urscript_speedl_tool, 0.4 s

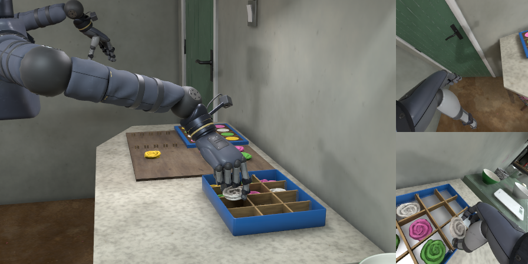R 78 376 976, 15 98 11, 63 0 -78, 32, tips 15 14 124, 15 77 125, 6 45 62, -10 42 56, -22 42 51. L -390 171 1908, 0 100 0, -68 0 -73, 96, tips 15 12 123, 21 -106 124, 4 -106 125, -13 -107 122, -28 -104 102. Base. Camera 436, 0 24 97, 100 0 0

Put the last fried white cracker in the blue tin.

speedl(in_tool([-0.007, 0.001, 0.032, 0.02, 0.01, 0.00]), a=5) # right
rq_move(210) # right
set_thumb([-0.001, -0.006, 0.001]) # right
set_index([0.000, 0.006, 0.002]) # right
set_middle([0.000, 0.000, 0.000]) # right
set_ring([0.000, 0.000, 0.000]) # right
set_little([0.000, 0.000, 0.000]) # right
speedl(in_tool([0.000, 0.000, 0.000, 0.00, 0.00, 0.00]), a=5) # left
rq_move(0) # left
set_thumb([0.000, 0.000, 0.000]) # left
set_index([0.000, 0.000, 0.000]) # left
set_middle([0.000, 0.000, 0.000]) # left
set_ring([0.000, 0.000, 0.000]) # left
set_little([0.000, 0.000, 0.000]) # left
set_base([0.000, 0.000, 0.000])
